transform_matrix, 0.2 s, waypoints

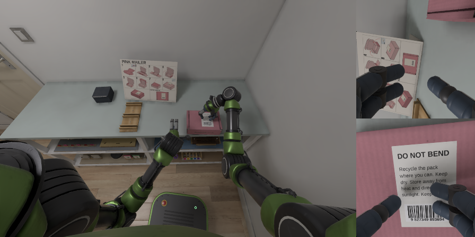R 626 -113 896, 7 9 -99, 11 -99 -9, 33, tips 0 -25 146, 12 25 147, -12 26 147. L 505 77 957, 93 8 -35, -35 -4 -94, 26, tips 0 22 146, 12 -21 147, -12 -21 146. Base. Head 7 54. Camera 106 9 1586, 58 7 -81, 12 -99 0
right matrix: 0.992 0.106 0.065 0.626 0.100 -0.990 0.095 -0.113 0.074 -0.088 -0.993 0.896; gripper: 0.033; thumb: 0.000 -0.025 0.146; index: 0.012 0.025 0.147; middle: -0.012 0.026 0.147
left matrix: 0.093 -0.350 0.932 0.505 -0.996 -0.040 0.084 0.077 0.008 -0.936 -0.352 0.957; gripper: 0.026; thumb: 0.000 0.022 0.146; index: 0.012 -0.021 0.147; middle: -0.012 -0.021 0.146
base: 0.000 0.000 0.000
head: 0.121 0.948

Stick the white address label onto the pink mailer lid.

right matrix: 0.992 0.095 0.079 0.622 0.094 -0.995 0.023 -0.115 0.081 -0.015 -0.997 0.884; index: 0.012 0.024 0.147; middle: -0.012 0.025 0.147
left matrix: 0.090 -0.344 0.935 0.500 -0.996 -0.038 0.082 0.096 0.007 -0.938 -0.346 0.960; thumb: 0.000 0.021 0.146; index: 0.012 -0.021 0.146
head: 0.118 0.948
